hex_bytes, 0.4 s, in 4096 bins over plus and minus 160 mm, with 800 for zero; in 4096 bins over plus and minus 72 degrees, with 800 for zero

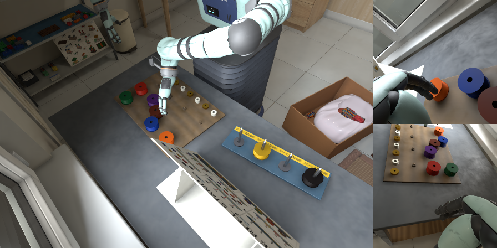R -364 599 1020, 30 89 33, 2 34 -94, 81, tips 13 -10 103, 18 89 104, 3 90 105. L -123 663 597, 0 100 0, 18 0 98, 66, tips 13 0 104, 20 -79 105, 6 -79 105. Base. Camera 1500, -6 80 60, 100 7 0

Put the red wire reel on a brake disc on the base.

800800800800800800000800800800800800800800800800AA7BBB8608057FD85F2E0800800800800800800800800800800800800
